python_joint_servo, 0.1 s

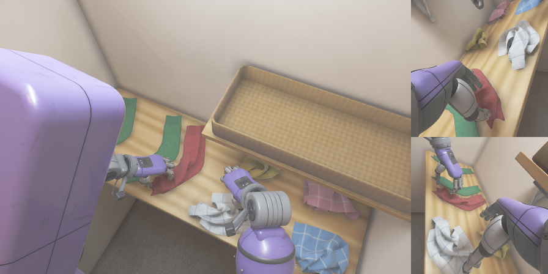R joints 23 20 -6 128 44 -97 -21, 380 -131 963, 0 0 -100, 65 76 0, 96, tips 15 -12 123, 21 106 124, 4 107 125, -13 107 122. L joints 14 33 -25 122 30 -66 -1, 363 114 856, 0 0 -100, -79 62 0, 50, tips 15 -14 124, 21 -80 126, 4 -80 125, -12 -80 122. Torso joints 505. Base. Camera 132 -212 1748, 42 26 -87, 44 -90 -5
right.servo_j([0.402, 0.349, -0.102, 2.232, 0.767, -1.686, -0.362])
right.gripper.move(0.096)
right.move_thumb(0.015, -0.012, 0.123)
right.move_index(0.021, 0.106, 0.124)
right.move_middle(0.004, 0.107, 0.125)
right.move_ring(-0.013, 0.107, 0.122)
left.servo_j([0.242, 0.571, -0.432, 2.128, 0.526, -1.159, -0.019])
left.gripper.move(0.050)
left.move_thumb(0.015, -0.014, 0.124)
left.move_index(0.021, -0.080, 0.126)
left.move_middle(0.004, -0.080, 0.125)
left.move_ring(-0.012, -0.080, 0.122)
torso.move(0.505)
base.move(0.000, 0.000, 0.000)

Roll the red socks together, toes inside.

right.move_middle(0.004, 0.106, 0.125)
left.servo_j([0.245, 0.577, -0.426, 2.149, 0.533, -1.179, -0.011])
left.gripper.move(0.052)
left.move_ring(-0.012, -0.081, 0.122)
